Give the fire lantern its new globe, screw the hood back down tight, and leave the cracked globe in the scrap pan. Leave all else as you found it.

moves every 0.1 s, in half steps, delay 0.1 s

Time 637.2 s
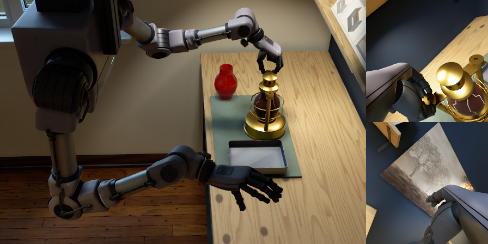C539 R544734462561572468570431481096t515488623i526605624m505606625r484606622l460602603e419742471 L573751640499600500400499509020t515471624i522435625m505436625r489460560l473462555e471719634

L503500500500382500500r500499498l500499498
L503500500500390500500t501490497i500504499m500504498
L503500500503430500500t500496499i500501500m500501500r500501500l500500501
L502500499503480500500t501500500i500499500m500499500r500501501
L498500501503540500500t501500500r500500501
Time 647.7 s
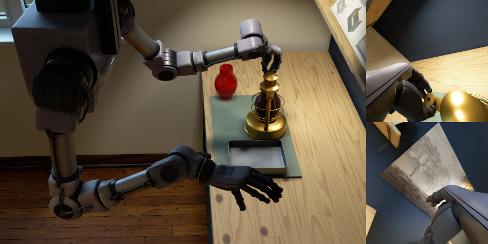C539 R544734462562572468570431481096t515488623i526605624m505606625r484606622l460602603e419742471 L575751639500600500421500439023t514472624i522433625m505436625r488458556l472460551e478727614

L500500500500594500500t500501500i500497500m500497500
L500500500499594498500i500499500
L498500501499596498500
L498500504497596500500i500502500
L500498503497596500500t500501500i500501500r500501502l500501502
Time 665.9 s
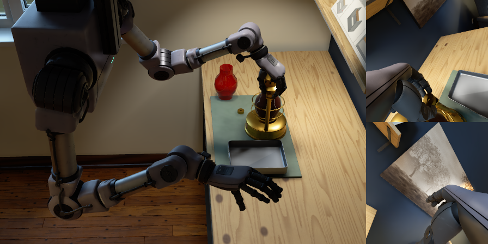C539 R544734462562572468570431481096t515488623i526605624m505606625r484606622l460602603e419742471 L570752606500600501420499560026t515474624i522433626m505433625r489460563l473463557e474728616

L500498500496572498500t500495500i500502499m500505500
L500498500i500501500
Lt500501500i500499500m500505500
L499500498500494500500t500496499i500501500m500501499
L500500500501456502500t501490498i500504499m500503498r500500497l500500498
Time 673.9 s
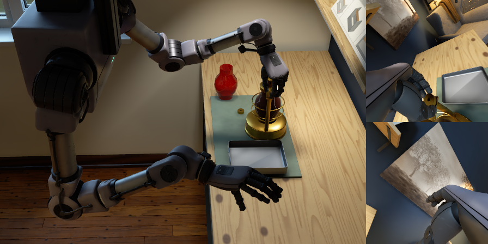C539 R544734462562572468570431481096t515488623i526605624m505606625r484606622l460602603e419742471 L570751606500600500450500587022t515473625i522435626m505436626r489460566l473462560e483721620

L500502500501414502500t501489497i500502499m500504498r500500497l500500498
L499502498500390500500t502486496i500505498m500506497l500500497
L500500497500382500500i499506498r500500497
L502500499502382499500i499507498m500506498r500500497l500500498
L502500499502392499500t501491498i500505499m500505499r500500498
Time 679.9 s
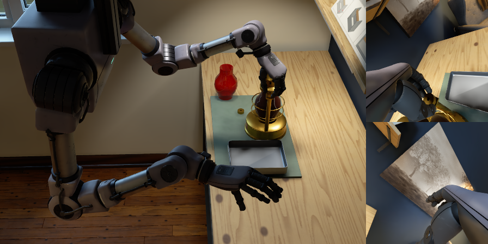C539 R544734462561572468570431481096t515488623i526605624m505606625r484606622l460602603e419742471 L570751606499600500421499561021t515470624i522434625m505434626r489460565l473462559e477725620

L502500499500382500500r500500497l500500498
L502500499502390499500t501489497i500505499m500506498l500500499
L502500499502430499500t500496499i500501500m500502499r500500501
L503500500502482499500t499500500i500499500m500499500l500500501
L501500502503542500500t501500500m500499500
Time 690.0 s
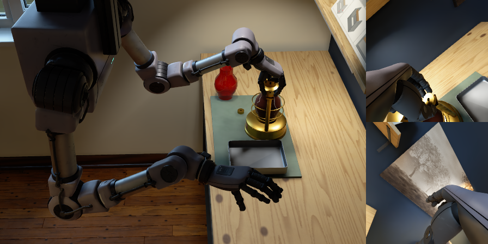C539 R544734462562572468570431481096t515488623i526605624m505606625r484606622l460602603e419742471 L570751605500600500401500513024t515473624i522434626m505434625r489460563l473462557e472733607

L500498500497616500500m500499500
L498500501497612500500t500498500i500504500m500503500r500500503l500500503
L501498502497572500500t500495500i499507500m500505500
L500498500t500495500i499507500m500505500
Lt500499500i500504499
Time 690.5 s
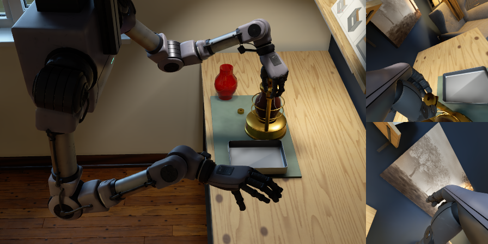C539 R544734462562572468570431481096t515488623i526605624m505606625r484606622l460602603e419742471 L570751606500600501449499586023t515472625i522434626m505434626r489460565l473463559e483722620

L497500500500496500500t500494498i500505498m500502499l500500499
L500500500500456500500t501489497i499507498m500504498r500500497l500500498
L500500500500412500500t501486496i499509497m500506497l500500497
L499500498500388500500t502487496r500500497
L502500499500386500500r500500497l500500498
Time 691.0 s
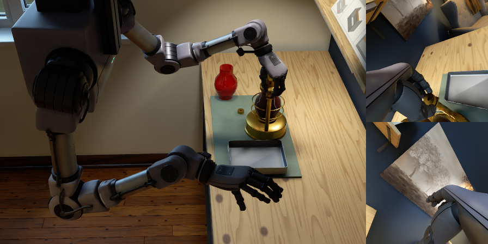C539 R544734462562572468570431481096t515488623i526605624m505606625r484606622l460602603e419742471 L570751606499600500427499568020t514471624i522435626m505436625r489460563l473462558e477725619

L502500499499382498500t503488497l500500498
L502498499502390499500t502490498i499506499m500504499
L502498499502430499500t500497500i500502500m500501500r500500501l500500501
L502498499503480500500t499500500i500499500m500499500
L500500503501542502500
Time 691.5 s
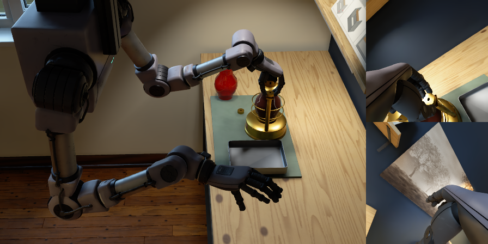C539 R544734462561572467570431481096t515488623i526605624m505606625r484606622l460602603e419742471 L570751605500600499401500484021t514472624i522435626m505436625r489460561l473462555e472735599

L498498501501586502500t500500499i500499500m500499500r500500501
L498498501500612500500t500501500i500499500m500499500
L500498500499618498500t500503500i500498500m500497500
L498500501497620500500i500498499m500497499
L498500501497612500500t501498500i500505499m500502500r500500504l500500503
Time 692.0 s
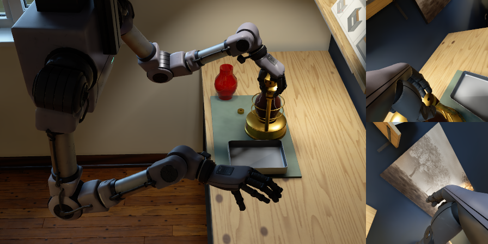C539 R544734462562572468570431481096t515488623i526605624m505606625r484606622l460602603e419742471 L570751606499600501414499551025t514474624i522433626m505433625r489460562l473462556e474728616

L500498500497572500500t501495500i499507499m500504500
Lt501495500i500501500
L498500501t500499500i500501500m500501500
Lt501495498i500503499m500502499r500500499
Lt501491497i499506498m500504498r500500497l500500497
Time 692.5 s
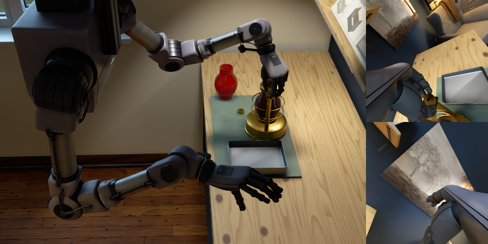C539 R544734462562572468570431481096t515488623i526605624m505606625r484606622l460602603e419742471 L570751606500600500451500587023t515472625i522434626m505434626r489460566l473462559e483721620

Lt501492498
L500500500500494500500m500504499r500500497
L500500500500454500500r500500497l500500498
L500500500500412500500r500500497l500500498
L499500498500388500500t501492498r500500497l500500498
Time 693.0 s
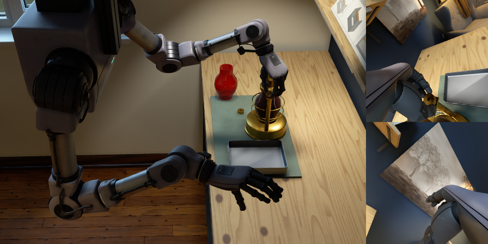C539 R544734462562572468570431481096t515488623i526605624m505606625r484606622l460602603e419742471 L570751606499600500433500574021t515471624i522435625m505435625r489460561l473462556e481723620

L502500499500386500500t501491498i499506499m500505498r500499497l500499498
L502500499502382499500t501490498i499507499m500506498r500499497l500499498
L502500499502390499500t501492498i500506499m500505498
L500500500503432500500t500497499i500501499m500501499r500501501l500501500
L500500500503482500500t500500499i500499500m500499501r500501502l500501501
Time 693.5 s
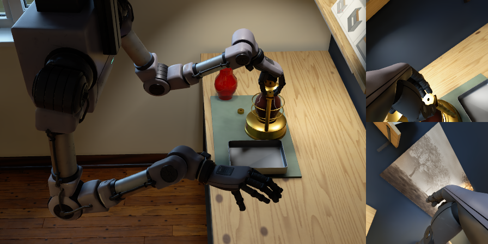C539 R544734462561572468570431481096t515488623i526605624m505606625r484606622l460602603e419742471 L570751605500600499401500486021t514471624i522436626m505435625r488459557l473462553e472734602

L500500503501542502500t501500500i500499500m500499500
L500498503501588502500t501501500i500499500m500499500l500500501
L500498503500610500500t500501500i500498500m500499500
L500498500499616498500t500502500i500498500m500498500
L500500500497618500500
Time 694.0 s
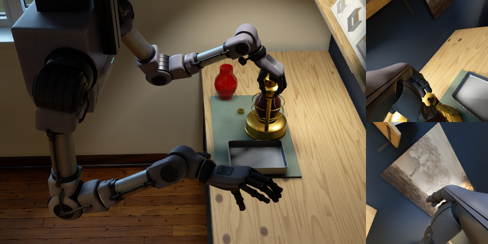C539 R544734462562572468570431481096t515488623i526605624m505606625r484606622l460602603e419742471 L570751606499600501409499542025t515473624i522433625m505433625r489460559l473462554e473731612

L500498500497610500500t500499501i500502500m500502500r500500507l500500505
L500496500497570500500t500496501i499506500m500505500
Lt500495500m500505500l500500504
Lt500499500i500503500m500505500
L500500500500494500500t500494498i500503499m500502499
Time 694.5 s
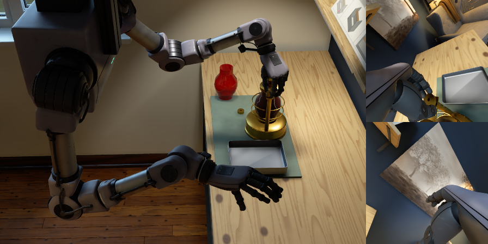C539 R544734462562572468570431481096t515488623i526605624m505606625r484606622l460602603e419742471 L570751606500600500451500587022t515473625i522435626m505436626r489460566l473462559e483721620

L500502500500456500500t501489497i500505498m500503498r500500497l500500498
L500502500500412500500t502484495i499507497m500505497
L499500498500390500500t502485496r500500497l500500497
L502500499500382500500t502487497m500506498r500500497
L502500499500382500500l500500498
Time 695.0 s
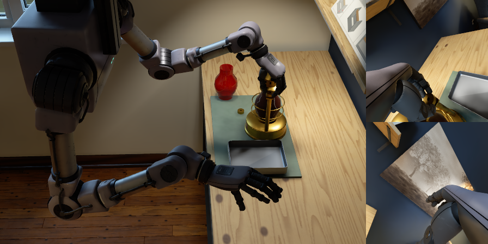C539 R544734462561572468570431481096t515488623i526605624m505606625r484606622l460602603e419742471 L570751606499600500410499543020t515471624i522435625m505436625r489460563l473462557e475728617

L502500499502392499500t501490498i500506499m500504499
L502500499502430499500t500496499i500502500m500501500r500500501l500500501
L502500499503482500500t500500499i500499500m500499500
L501500502503542500500t501500500l500500501
L501500502501586502500t501500500i500498500m500499500r500500501
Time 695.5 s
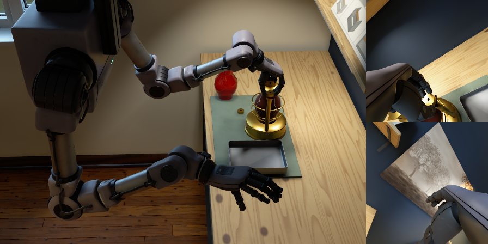C539 R544734462562572468570431481096t515488623i526605624m505606625r484606622l460602603e419742471 L570751605500600500401500487023t514473624i522435625m505435625r489460562l473462557e472735599

L500498503500610500500m500498500
L498496501499618498500t500502500i500497500m500497500
L497498500497620500500
L498500501497612500500t500497500i500502500m500502500r500500504l500500503
L501498502497572500500t500494500i500505500m500505500
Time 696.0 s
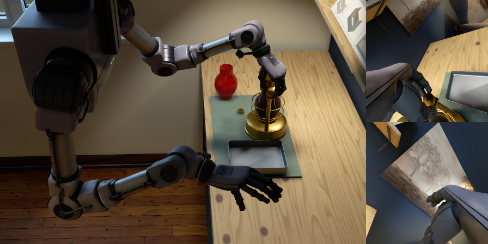C539 R544734462562572468570431481096t515488623i526605624m505606625r484606622l460602603e419742471 L570751606499600501433499574028t515474624i522431625m505432625r489460563l473462557e477726619

Lm500505500
Lt500499500i500501500m500501500
L500500500500494500500t501494498i500503499m500502499r500500499l500500499
L500500500500456500500t501490497i500505498m500504498r500500497l500500497
L499500498500412500500
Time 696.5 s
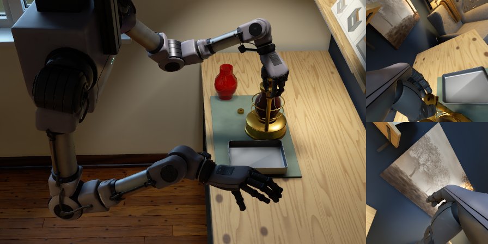C539 R544734462562572468570431481096t515488623i526605624m505606625r484606622l460602603e419742471 L570751606500600500447500585021t515471624i522434626m505435626r489460566l473462559e483721620

L499500498500388500500t501490498i500506499m500504499r500500497l500500497
L500500497500384500500t502489497i499507498m500505498r500500497
L503500498500384500500t503488497i499508498m500506498r500500497l500500498
L503500498500388500500t502490498i500506499m500504499
L502498499502428499500t501497499i500501500m500501500r500500501l500499500
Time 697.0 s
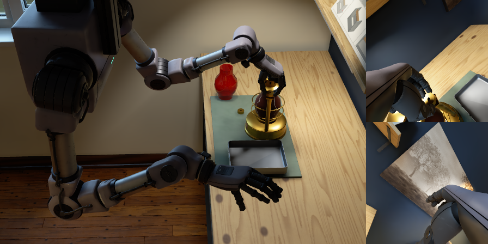C539 R544734462561572468570431481096t515488623i526605624m505606625r484606622l460602603e419742471 L570751606499600499400499504019t514470624i522435625m505437625r489460561l473462555e472732608

L502498499502480499500t500499500i500499500m500499500r500500502l500500501
L500500500502542499500t501500500i500498500m500499500
L500498500502588499500t501500500m500498500
L498498501500610500500t500500499i500498500
L500498500500614500500t499502500i500497500m500497500
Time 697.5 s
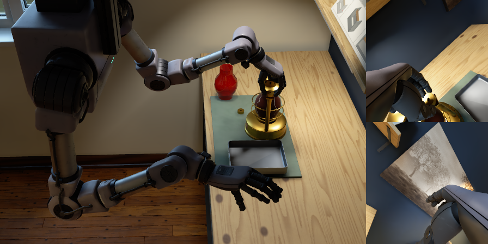C539 R544734462562572468570431481096t515488623i526605624m505606625r484606622l460602603e419742471 L570751605500600500403500523024t514472625i522433625m505434625r489460562l473462555e472733607

L500500500500616500500t499503500i500498500
L500498500497612500500t501498500i500503500m500502500r500500504l500500504
L501496502497572500500t502494500i499505500m500505500
Li499506500m500505500
L499500498498506501500t501500500i499506500m500505500
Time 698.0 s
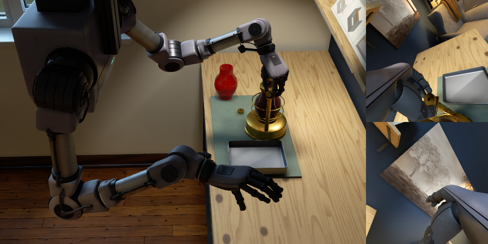C539 R544734462562572468570431481096t515488623i526605624m505606625r484606622l460602603e419742471 L570751606500600501450500587022t515472625i522434626m505435626r489460566l473462559e483722620

L499500498498494501500t500495498i500502499m500502499r500500499
L500502500500456500500t501489497i500503498m500504498r500500497l500500498
L498502501500412500500t501484495i500504498m500505497
L499500498500388500500t501486496i500505498r500500497l500500497
L502500499500382500500i500506499r500500497
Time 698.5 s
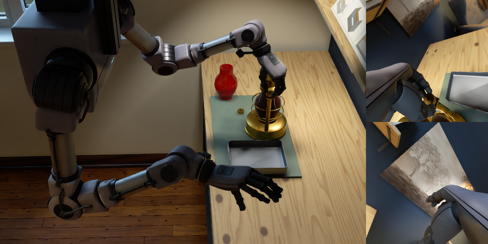C539 R544734462561572468570431481096t515488623i526605624m505606625r484606622l460602603e419742471 L570751606499600500420500560020t515470624i522435625m505435625r489460563l473462558e478725620

L503500498500384500500m500507497r500500497l500500498
L502500499502390499500t501491498i500505499m500505498
L502500499502428499500t500497499i500501499m500502499r500500501l500500501
L502500499503480500500t500499500i500499500m500499501r500500502
L501498502503542500500t501500500m500499500
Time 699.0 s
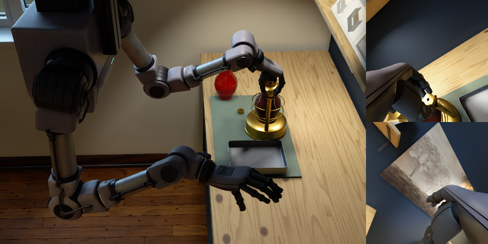C539 R544734462562572468570431481096t515488623i526605624m505606625r484606622l460602603e419742471 L570751605500600499402500483021t513471624i522435625m505435625r489460561l473462556e472735599

L500498503501588502500t501500500i500498500m500499500
L498498504500610500500m500498500
L500498503499616498500t500501500i500497500m500498500
L500500500497616500500m500498500
L500498500497612500500t500498500m500502500r500500504l500500503
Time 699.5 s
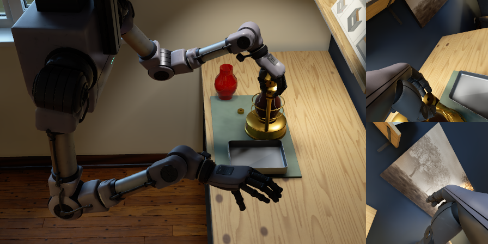C539 R544734462562572468570431481096t515488623i526605624m505606625r484606622l460602603e419742471 L570751606500600501419499559026t515473624i522432625m505432625r489460562l473462557e474728616

L501496502497572500500t500495500m500505500
L500498500t500498500m500505500
Lt500501500m500505500
Lt501496499i500502500m500501499
Lt501490497i500504499m500503498r500500498l500500498
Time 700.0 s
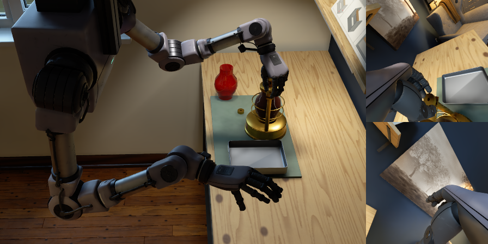C539 R544734462562572468570431481096t515488623i526605624m505606625r484606622l460602603e419742471 L570751606500600500450500587024t514473625i522431625m505436626r489460566l473462560e483721620

Lt501487497i500505499m500504498r500500497
L499500498500492500500t501489497r500500497l500500497
L500500497500454500500t502489497m500506498r500500497
L500502497500412500500t502488497i500504499r500500497l500500498
L500500497500390500500r500500497l500500498
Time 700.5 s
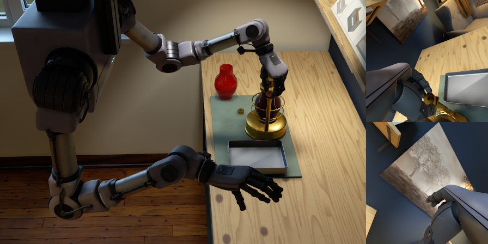C539 R544734462562572468570431481096t515488623i526605624m505606625r484606622l460602603e419742471 L570751606499600500434500575020t515470624i522434625m505436625r489460562l473462556e481723620

L500500497500384500500r500500497l500500498
L500500497500384500500
L502500499502390499500t501491498i500503499m500505498l500500499
L502500499502430499500t500497500i500501500m500502500r500500501
L502500499502482499500t500501500i500499500m500499500l500500501
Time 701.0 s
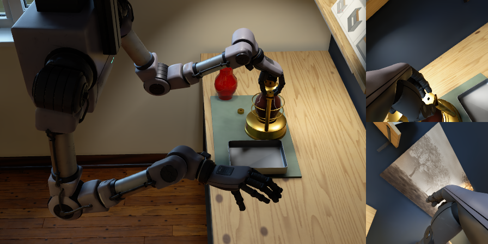C539 R544734462561572468570431481096t515488623i526605624m505606625r484606622l460602603e419742471 L570751605500600499401500487020t514470624i522434625m505436625r489460559l473462554e472734602

L500500500503542500500
L500500500503586500500i500499500m500499500
L500498500500610500500t501500500i500498500m500499500
L500498500498616501500t500502500i500498500m500498500
L498498501497618500500
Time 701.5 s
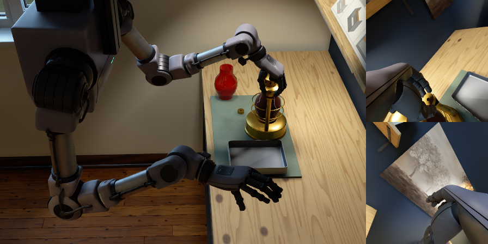C539 R544734462562572468570431481096t515488623i526605624m505606625r484606622l460602603e419742471 L570751605499600501409499541024t515472624i522432625m505433626r489459560l473462555e473731612

L501498502497612500500t500499500i500500501m500502500r500500506l500500505
L501496502497570500500t500499500i500504501m500505500
L500498500497528500500m500506500r500500505l500500503
L497500500i499506500m500505500
L498500501500502500500t500496499i500502499m500502499
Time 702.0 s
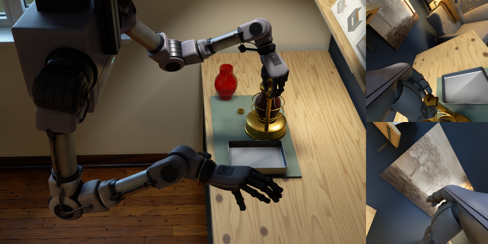C539 R544734462562572468570431481096t515488623i526605624m505606625r484606622l460602603e419742471 L570751605500600500451500587023t515473625i522434626m505435626r489460566l473462560e483721620

L500498500t501491498i500503498m500504497r500500498l500500499
L498498501500494500500t501487497i500505498m500507497r500500497l500500497
L500496500500454500500t501491498i500504499m500506498r500500497
L500496500500412500500t501491498r500500497l500500498
L502496499500388500500t501490497i500505499m500508497r500500497l500500498
